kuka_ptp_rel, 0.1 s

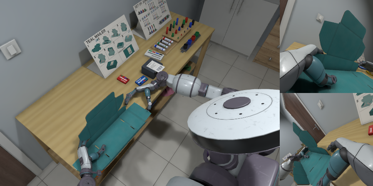R joints 36 49 -20 88 127 -62 -15, 611 -259 821, -36 86 -35, 91 41 6, 119, tips 21 -16 150, 29 132 152, 6 134 152. L joints 22 21 -7 106 85 -37 -9, 643 89 802, 17 -88 -44, -93 1 -37, 70, tips 36 -15 153, 31 -105 154, 6 -105 154. Torso joints 453. Base. Camera 155 358 1920, 36 -50 -79, -80 -61 2

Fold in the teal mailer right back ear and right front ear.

R: PTP_REL {A1 -0.23, A2 -0.58, A3 -0.44, A4 0.91, A5 -0.66, A6 1.26, A7 1.03}
L: GRIP(74.7)
